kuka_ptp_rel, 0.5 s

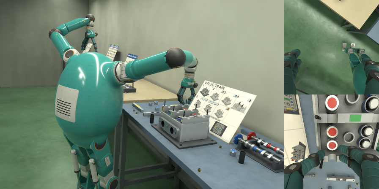R joints 82 124 -78 121 109 -80 -137, 272 -481 1034, 0 2 -100, -89 46 1, 29, tips 0 -23 146, 12 23 146, -12 23 146. L joints 146 99 -106 95 -62 115 -65, 337 429 1256, 0 0 -100, 0 -100 0, 126, tips 0 75 145, 12 -74 147, -12 -74 147. Torso joints 484. Base. Camera -1003 -1058 1400, 79 56 -24, 59 -81 7

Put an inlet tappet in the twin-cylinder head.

R: PTP_REL {A1 3.86, A2 -14.56, A3 10.53, A4 -0.04, A5 1.55, A6 -9.29, A7 10.82}
R: GRIP(38.2)
L: PTP_REL {A1 0.08, A2 0.09, A3 0.04, A4 0.09, A5 0.00, A6 0.07, A7 0.05}
